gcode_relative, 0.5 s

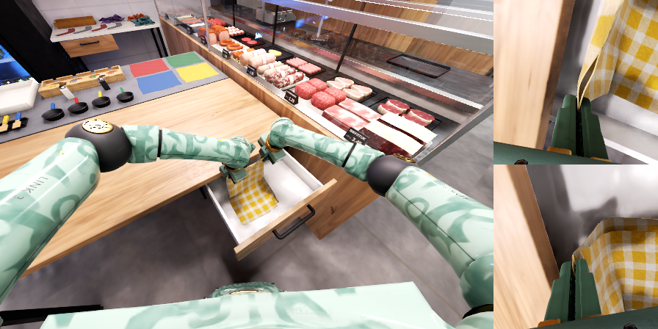R 605 -114 809, 30 16 -94, -82 -45 -34, 3. L 527 34 809, 29 16 -94, -82 -47 -33, 3. Base. Head -4 52. Camera 149 -5 1349, 62 -4 -78, -7 -100 0

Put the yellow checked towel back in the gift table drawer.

T1 G91 G1 X-24.6 Y-7.3 Z-30.9 A0.7 B-1.4 C-2.3 S1.6
T2 G91 G1 X-19.8 Y-3.2 Z-30.7 A0.7 B-0.8 C-2.3 S1.4
